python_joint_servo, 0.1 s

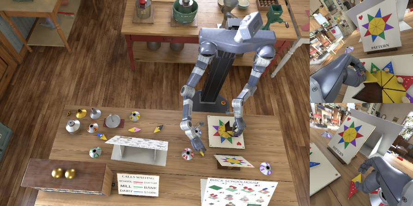R joints 27 51 -32 45 68 -59 -37, 683 -197 64, 6 38 -92, 89 40 22, 33, tips 15 23 124, 24 70 125, 7 71 125, -10 40 66, -21 39 60. L joints -7 20 -27 94 -26 -79 66, 543 57 68, 26 -13 -96, -86 -48 -17, 7, tips 15 -35 124, 24 -56 125, 6 -57 125, -10 -43 56, -22 -42 51. Torso joints 580. Base. Camera 1218 -501 1664, -49 -4 -87, -7 100 -1
right.servo_j([0.465, 0.896, -0.563, 0.790, 1.194, -1.024, -0.641])
right.gripper.move(0.033)
right.move_thumb(0.015, 0.023, 0.124)
right.move_index(0.024, 0.070, 0.125)
right.move_middle(0.007, 0.071, 0.125)
right.move_ring(-0.010, 0.040, 0.066)
right.move_little(-0.021, 0.039, 0.060)
left.servo_j([-0.126, 0.352, -0.474, 1.648, -0.461, -1.380, 1.145])
left.gripper.move(0.007)
left.move_thumb(0.015, -0.035, 0.124)
left.move_index(0.024, -0.056, 0.125)
left.move_middle(0.006, -0.057, 0.125)
left.move_ring(-0.010, -0.043, 0.056)
left.move_little(-0.022, -0.042, 0.051)
torso.move(0.580)
base.move(0.000, 0.000, 0.000)

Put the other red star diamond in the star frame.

right.servo_j([0.460, 0.892, -0.559, 0.773, 1.200, -1.015, -0.660])
right.gripper.move(0.026)
right.move_thumb(0.015, 0.028, 0.124)
right.move_index(0.024, 0.066, 0.125)
right.move_middle(0.007, 0.066, 0.125)
right.move_ring(-0.010, 0.041, 0.065)
left.servo_j([-0.114, 0.349, -0.476, 1.650, -0.440, -1.365, 1.103])
left.gripper.move(0.000)
left.move_thumb(0.015, -0.046, 0.121)
left.move_index(0.023, -0.053, 0.123)
left.move_middle(0.006, -0.051, 0.123)
left.move_little(-0.021, -0.042, 0.051)
